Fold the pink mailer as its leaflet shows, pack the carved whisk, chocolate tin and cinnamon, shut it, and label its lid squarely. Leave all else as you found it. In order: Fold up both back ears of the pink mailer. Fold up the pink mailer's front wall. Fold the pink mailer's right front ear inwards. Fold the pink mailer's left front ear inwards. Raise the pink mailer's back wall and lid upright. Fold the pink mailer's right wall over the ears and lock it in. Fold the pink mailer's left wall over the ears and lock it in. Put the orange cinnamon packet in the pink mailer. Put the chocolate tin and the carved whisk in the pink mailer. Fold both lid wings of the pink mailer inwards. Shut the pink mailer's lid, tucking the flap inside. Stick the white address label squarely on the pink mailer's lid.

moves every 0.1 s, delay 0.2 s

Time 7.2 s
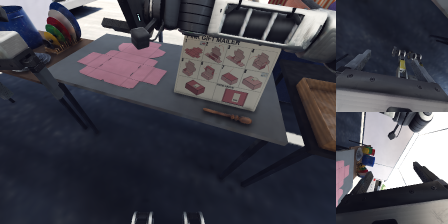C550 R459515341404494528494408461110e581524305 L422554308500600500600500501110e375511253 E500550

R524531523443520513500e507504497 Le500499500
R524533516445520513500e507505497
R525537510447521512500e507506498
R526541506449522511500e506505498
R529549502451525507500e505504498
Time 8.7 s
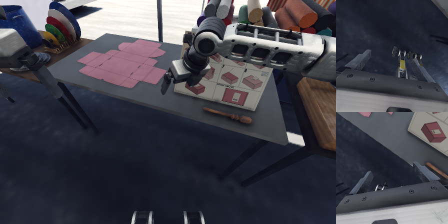C550 R510582346476593526589511543110e588533302 L422553308500600500600500501110e375510254 E500550

R520513482488511492500
R516510486490509493500
R512507489493506495500
R508504492495504496500
hold
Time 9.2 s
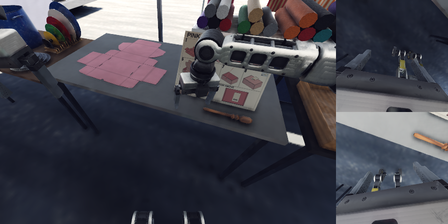C550 R522591336496600504598503519110e589534302 L422553308500600500600500501110e375510254 E500550

R501500499
hold
hold
R500500500500500500460 L511509510500499500487
R500500500500500500460 L522520520500498500466
R500501501500500500460 L532529530500497500500
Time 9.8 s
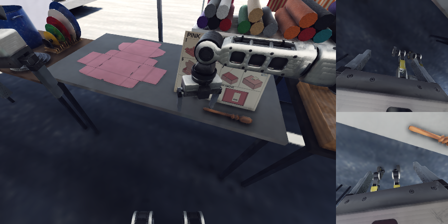C550 R524592334500600500599500515110e589534302 L422553308500600500600500501110e375510254 E500550

R500501500500500500460 L538533535500497500479
R500500500500500500460 L541536537500497500500e533489550
R500500500500500500470 L542537538501496500479
L541537539501496500500
L541537538500496499479
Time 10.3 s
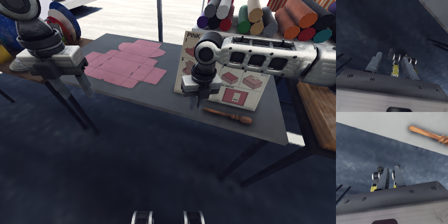C550 R524593334500600500599500515012e589534302 L438568323500600499600500506055e387505274 E500550

L542536538501496499500
L541535537501496500487
L535530533501497500500e542517527
L528524526e535514519
L516513515501499499500
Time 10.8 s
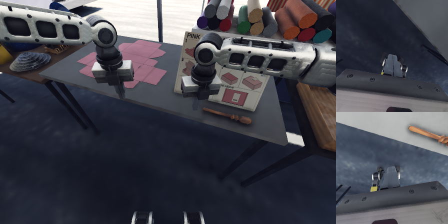C550 R524593334500600500599500515000e589535302 L460588343499600499599501513000e409512297 E500550

hold
hold
hold
hold
hold
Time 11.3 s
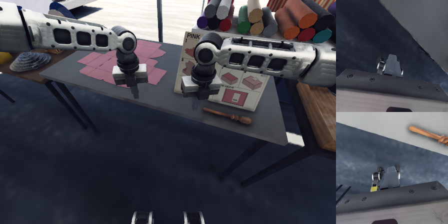C550 R524593334500600500599500515000e589535302 L467595350500600500599500515000e419516302 E500550

B501500502
B503500507
B507500516
B511500525
L499501500 B514500533
L499501500 B517501541
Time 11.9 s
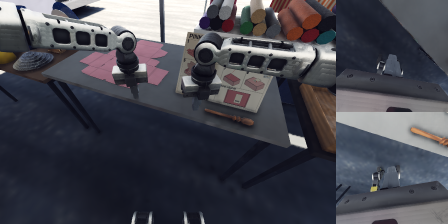C550 R524593334500600500599500515000e588535302 L467594350500600500599500515000e418516303 E500550

R499500500 B521501548
B524501555
B526501562
L499500500 B528502567
R499500500 B531502572
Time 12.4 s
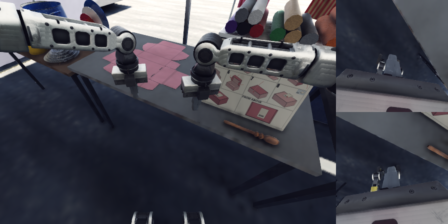C550 R524593334500600500599500515000e588535302 L467595350500600500599500515000e418516302 E500550

B533503576
B534503580
B535503582
L499500499500499500500 B535502583
B535503584
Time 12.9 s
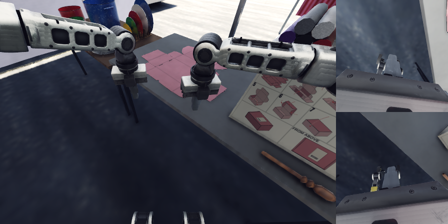C550 R524593334500600500599500515000e588535302 L467595350500600500599500515000e418516302 E500550

L500500500 B536503584
B536503583
B534502581
B533502578
B531502574
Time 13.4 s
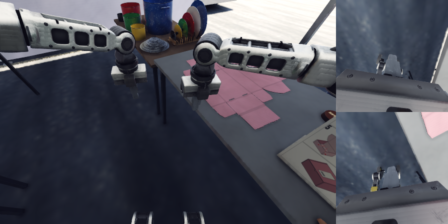C550 R524593334500600500599500515000e588535302 L467595350500600500599500516000e418516302 E500550

B530502569
B527502564
B525502559
B522501552
B519500545
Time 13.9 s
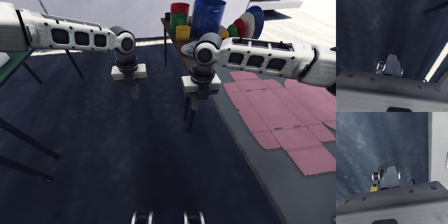C550 R524593334500600500599500515000e588535302 L467595350500600500599500516000e418516302 E500550

L501500500 B516500537
R501499499 B513501529
L501500500 B509501521
R501500500 B505500513
L502499500500501501500 B503499504
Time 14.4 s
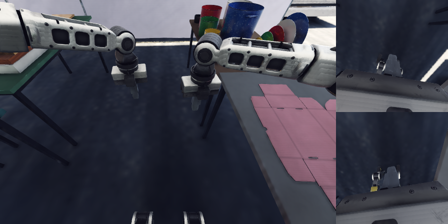C550 R524593334500600500599500515000e588535302 L467595350500600500599500516000e418516302 E500550

B506500497
B514500493
L499501501 B524500489
B533499485
B541499481
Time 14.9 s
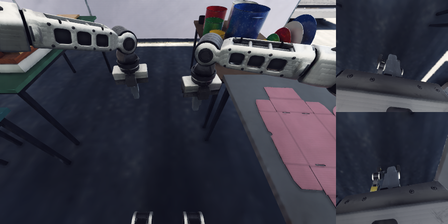C550 R524593334500600500599500515000e589535302 L467594350500600500599500515000e419516303 E500550

B549499478
R501500500 B555499475
B560499473
B565498471
L501500500 B568498469
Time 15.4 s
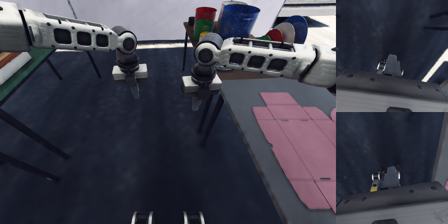C550 R524593334500600500599500515000e589535302 L467595350500600500599500515000e419516303 E500550

B570498468
B571498467
B571498468
B569498469
B566498470
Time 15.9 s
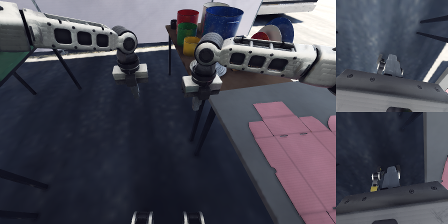C550 R525593334500600500599500515000e589535302 L468595350500600500599500515000e419516303 E500550

B562498471
R500500500 B557499474
B551499477
B544499480
B536499483
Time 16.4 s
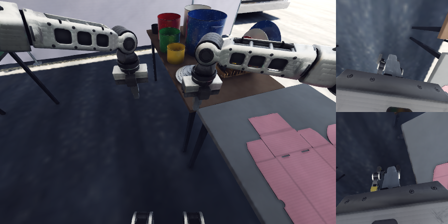C550 R524593334500600500599500515000e589535301 L467595350499600500599501515000e419516302 E500550

L499499499 B527500487
R499499499 B518500491
B509500496
B503500497
B501500493
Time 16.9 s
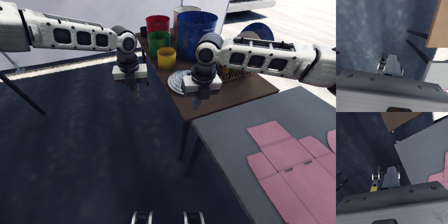C550 R524593334500600500599500515000e589535301 L467595350500600500599501515000e419516302 E500550

B501500485
B503500478
R501501500 L501500500 B504500471
B505500463
R501500500 L501500500 B505500456
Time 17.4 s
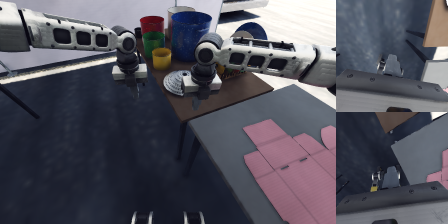C550 R524593334500600500599500515000e589535302 L467595350500600500599500515000e419516303 E500550

L501500500 B506500450
B507499445
B507499439
L501500501 B508500434
R501500499 L501500500 B508500429
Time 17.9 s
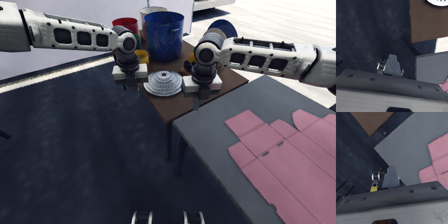C550 R525593334500600500599500515000e589535302 L468595350500600500599500515000e419516303 E500550

B509499425
B509499422
B509499420
L500500500 B510499417
R500500500 B510500415
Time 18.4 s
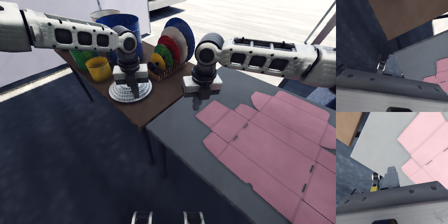C550 R525593334500600500599500515000e589535301 L468595350499600500599501515000e419516303 E500550

R501500501500501500500 B510500415
R500500500 B510499415
B510499415
B510499416
B509499418
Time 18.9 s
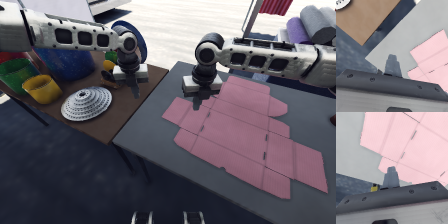C550 R525593334500600500599500514000e589535301 L468595350500600500599501515000e419516303 E500550

B509499421
B509500424
B509500428
B508499432
B507499437
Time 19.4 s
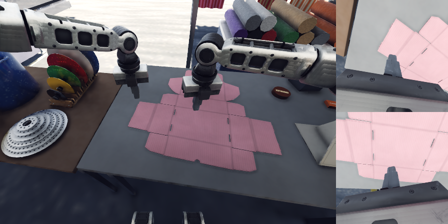C550 R525593334500600500599500514000e591535299 L468595350499600500599501515000e421516305 E500550

R500500500 B507500442
B506500448
L499500500 B505500454
B504500460
B504500467
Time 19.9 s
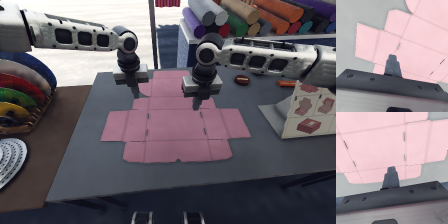C550 R525593334500600500599500514000e589535301 L468595350499600500599501515000e419516303 E500550

R499500500 L499500500 B503500475
R499500500500499500500 B503500482
L499500500 B502500489
R499500500 L499500500
hold
